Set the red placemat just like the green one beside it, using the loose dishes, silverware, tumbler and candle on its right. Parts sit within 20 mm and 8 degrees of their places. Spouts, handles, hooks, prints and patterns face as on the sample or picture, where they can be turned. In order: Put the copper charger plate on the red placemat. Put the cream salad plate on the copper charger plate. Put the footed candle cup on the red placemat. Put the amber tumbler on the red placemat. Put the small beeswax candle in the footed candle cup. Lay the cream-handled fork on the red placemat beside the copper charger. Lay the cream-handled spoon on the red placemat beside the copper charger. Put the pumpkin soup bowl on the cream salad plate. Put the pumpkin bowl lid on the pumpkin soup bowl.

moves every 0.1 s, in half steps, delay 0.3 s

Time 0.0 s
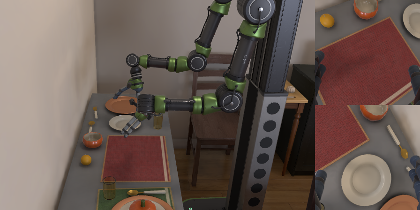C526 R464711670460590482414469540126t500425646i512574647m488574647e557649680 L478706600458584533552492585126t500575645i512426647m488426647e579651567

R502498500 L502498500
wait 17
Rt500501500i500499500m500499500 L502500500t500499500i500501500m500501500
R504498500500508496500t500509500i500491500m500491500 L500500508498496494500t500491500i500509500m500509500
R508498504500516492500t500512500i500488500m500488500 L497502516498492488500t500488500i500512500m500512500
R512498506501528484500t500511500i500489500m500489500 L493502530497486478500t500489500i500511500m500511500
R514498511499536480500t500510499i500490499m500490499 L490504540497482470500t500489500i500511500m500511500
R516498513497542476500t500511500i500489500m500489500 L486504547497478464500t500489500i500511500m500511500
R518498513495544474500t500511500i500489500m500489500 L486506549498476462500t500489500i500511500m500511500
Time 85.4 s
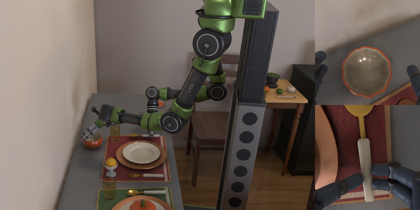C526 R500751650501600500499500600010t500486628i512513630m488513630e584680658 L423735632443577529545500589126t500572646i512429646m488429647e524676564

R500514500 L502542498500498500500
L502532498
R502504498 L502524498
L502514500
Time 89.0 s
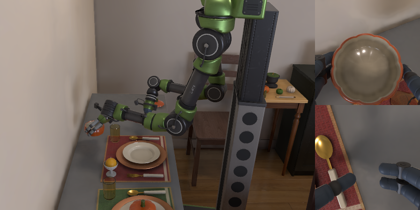C526 R488741672480598505516498599032t500475629i512524631m488524631e582680654 L428726630442577528544500590096t500557646i512444647m488443647e530678561

R502486648514532509500 L642490448
R512486649512532502500 L642498448
R520486647510532498500 L642504448
R528486645506530494500 L638514449502498500500
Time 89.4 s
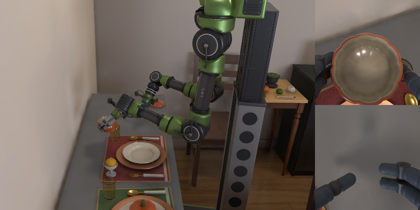C526 R483739695470594516532494595032t500475629i512524631m488524631e576681653 L447718623442577528543500590096t500557646i512444647m488443647e548681553

R538486644502530490500 L632528449
R548486642497530486500 L618544455
R557486638493530484500 L596562464500498500500
R563486635489530482500 L567572475
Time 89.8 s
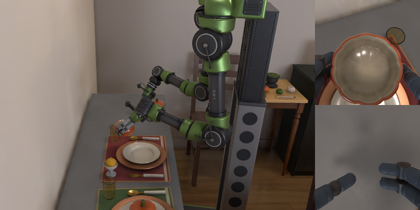C526 R485737719473593525548490587032t500475629i512524631m488524631e568681657 L469718616442577527543500590096t500557646i512444647m488443647e569680541

R569486631487530479500 L543576484
R567492621485528481500 L522568491
R564500607483524483500 L510556494
R553514584485520485500 L504538496
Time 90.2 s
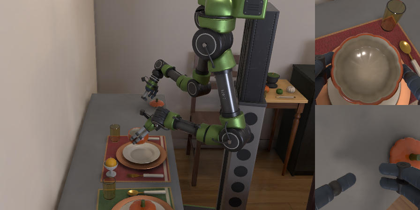C526 R493735741485595526560488579032t500475629i512524631m488524631e560681669 L486726610442577527542500591096t500557646i512444647m488443647e582675531

R536528555486516487500 L504522498
R521530529490512492500
R510522510 L502502498
hold
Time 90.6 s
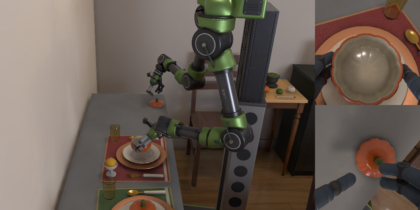C526 R503735759497598518570489571032t500475629i512524631m488524631e555678683 L488736609442577527541500591096t500557646i512444647m488443647e583674530

hold
hold
hold
R502514498 L502508498
